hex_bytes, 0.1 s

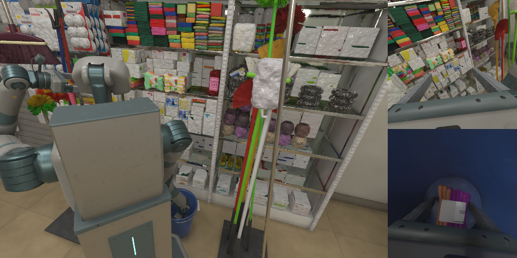R -74 1314 947, -22 97 12, 48 0 88, 108. L -447 229 853, 67 22 71, 69 18 -71, 128. Camera 1347, 2 46 89, 100 -4 0

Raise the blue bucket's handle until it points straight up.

82C7FE78E800800800279800800800800800800000
